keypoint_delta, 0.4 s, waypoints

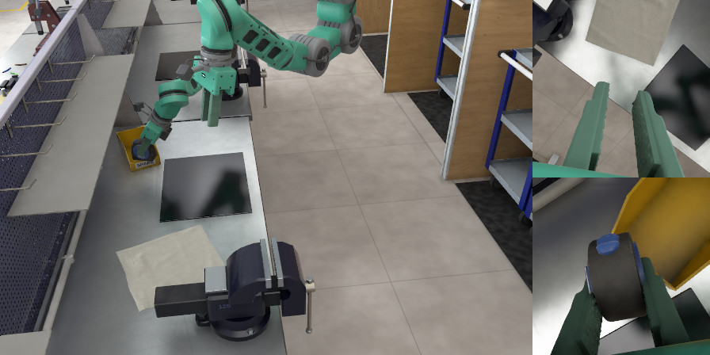R -424 844 1414, -54 84 11, 20 0 98, 32. L -148 546 1025, -18 98 -11, -52 0 86, 24. Base. Camera 922, -2 56 83, 100 4 0

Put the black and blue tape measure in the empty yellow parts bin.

R475502575516501472485501410 L500500500500500500500500500
